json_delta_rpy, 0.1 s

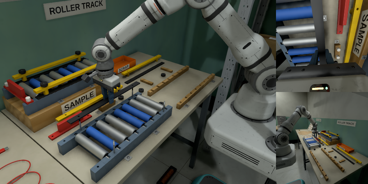R 534 355 118, 2 -9 -100, 100 4 1, 23. Base. Camera -51 850 622, 55 -65 -52, -75 -66 2

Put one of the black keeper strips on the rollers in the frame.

{"arm": {"position": {"x": 0.4, "y": -0.9, "z": -2.5}, "grip": 0.13}}
